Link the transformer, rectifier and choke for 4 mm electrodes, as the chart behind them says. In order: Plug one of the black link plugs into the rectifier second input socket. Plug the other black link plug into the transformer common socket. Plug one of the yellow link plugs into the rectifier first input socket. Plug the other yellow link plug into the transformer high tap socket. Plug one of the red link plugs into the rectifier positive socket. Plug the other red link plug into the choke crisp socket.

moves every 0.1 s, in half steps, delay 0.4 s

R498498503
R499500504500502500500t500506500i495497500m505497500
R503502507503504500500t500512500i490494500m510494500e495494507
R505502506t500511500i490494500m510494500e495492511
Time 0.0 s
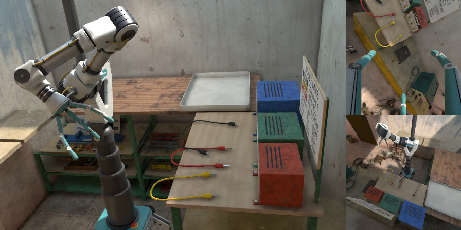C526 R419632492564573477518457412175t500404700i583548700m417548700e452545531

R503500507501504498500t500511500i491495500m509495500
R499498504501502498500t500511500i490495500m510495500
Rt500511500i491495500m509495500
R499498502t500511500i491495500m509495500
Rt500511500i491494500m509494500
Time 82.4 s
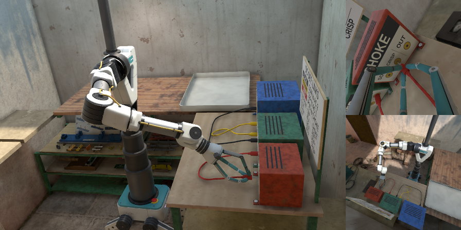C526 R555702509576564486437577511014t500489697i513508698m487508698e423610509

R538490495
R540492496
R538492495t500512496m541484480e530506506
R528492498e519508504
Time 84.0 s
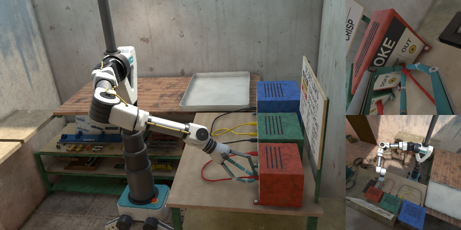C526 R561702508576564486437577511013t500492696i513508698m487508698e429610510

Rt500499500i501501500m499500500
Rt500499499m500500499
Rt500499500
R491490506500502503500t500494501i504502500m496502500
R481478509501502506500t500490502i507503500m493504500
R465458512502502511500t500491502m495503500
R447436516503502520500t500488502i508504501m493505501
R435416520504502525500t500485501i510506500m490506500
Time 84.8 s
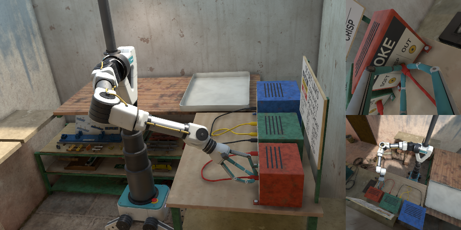C526 R561702508576564486437577511019t500489696i515510699m484509699e428610510

R428404522506502529500t500486500i510505500m490506500
R428402522506502529500t500492500i506503500m494503500
R433406521506502526500e458484500
R446418518505500523500
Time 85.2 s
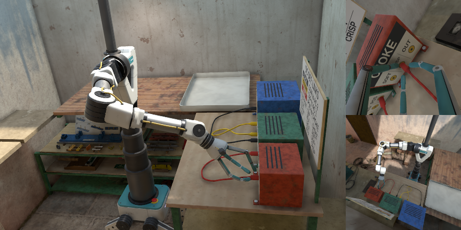C526 R555695509571569485432572514043t500473699i525515700m475515699e421607509

R459438513504500518500
R471460509
R485478504500500507500
hold
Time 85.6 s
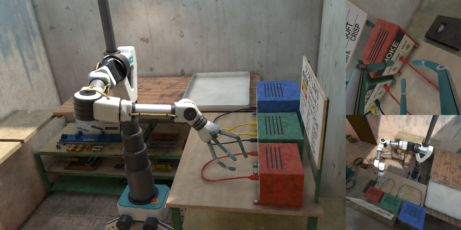C526 R544682512561578487423562517062t500462699i532519699m467519699e414606509

R498494503
hold
hold
hold
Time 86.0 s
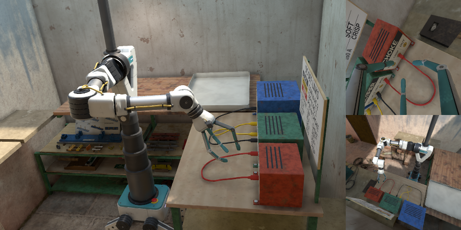C526 R538675513554583488419555518062t500462699i532519700m467519699e412604509

hold
hold
hold
hold
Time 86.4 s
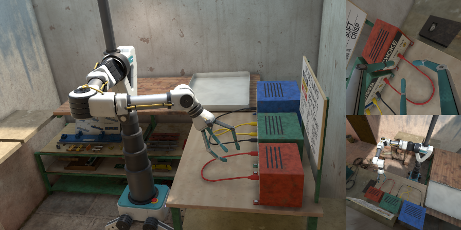C526 R538674513553584488418555518062t500462699i532519700m467519699e412604509

hold
hold
hold
hold
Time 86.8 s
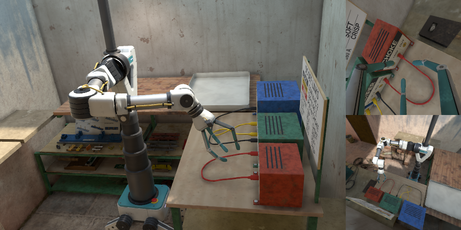C526 R538674513553584488418555518062t500462699i532519700m467519699e412604509

hold
hold
hold
hold
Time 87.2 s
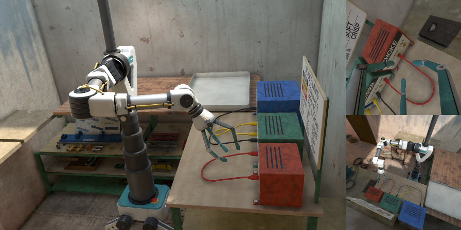C526 R538674513553584488418555518062t500462699i532519700m467519699e412604509

done
